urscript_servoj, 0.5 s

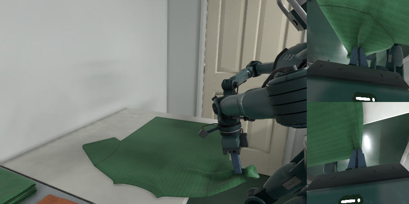R joints 78 58 -99 127 -100 82 -110, 310 -209 841, -13 0 -99, 1 -100 0, 4. L joints 96 75 -119 137 -93 80 -119, 238 276 857, -26 0 -97, 1 -100 0, 4. Torso joints 376. Base. Camera 216 914 1226, 44 -87 -24, -89 -45 -1
servoj([1.3627, 1.0117, -1.7265, 2.2237, -1.7382, 1.4228, -1.9230]) # right
rq_move(246) # right
servoj([1.6669, 1.3065, -2.0720, 2.3866, -1.6246, 1.3984, -2.0714]) # left
rq_move(245) # left
set_torso([0.376])
set_base([0.000, 0.000, 0.0000])

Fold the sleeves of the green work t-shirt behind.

servoj([1.4199, 0.9763, -1.7139, 2.1405, -1.6005, 1.4778, -1.9776]) # right
rq_move(255) # right
servoj([1.7536, 1.2814, -1.9796, 2.3244, -1.4437, 1.5164, -2.1207]) # left
rq_move(240) # left
set_torso([0.377])
